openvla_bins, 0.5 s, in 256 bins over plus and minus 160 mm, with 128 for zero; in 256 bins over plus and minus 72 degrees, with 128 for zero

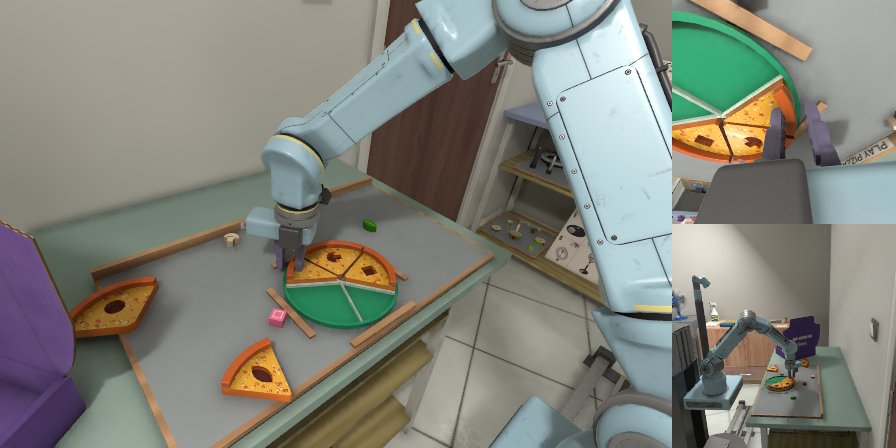R -67 65 615, -7 83 55, -98 -17 12, 21. Base. Camera 1240, 8 -83 -55

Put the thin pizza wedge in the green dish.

128 121 118 128 129 128 75 128 128 128
